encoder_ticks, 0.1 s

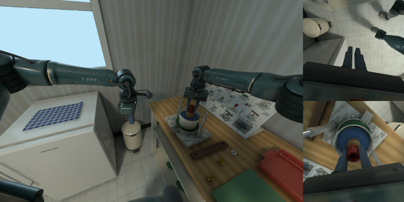R joints 101 15 -112 53 -70 82 -134, 604 -136 1029, -1 0 -100, 20 98 -1, 29. L joints 113 39 -114 107 -76 77 -19, 441 163 1044, 1 1 -100, -99 -16 -1, 8. Torso joints 447. Base. Head 10 34. Camera 117 15 1393, 81 14 -57, 17 -99 0
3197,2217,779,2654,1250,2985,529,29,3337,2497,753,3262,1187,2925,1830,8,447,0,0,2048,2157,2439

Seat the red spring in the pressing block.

3191,2217,778,2653,1247,2979,529,0,3337,2497,753,3262,1187,2925,1830,9,447,0,0,2048,2157,2439
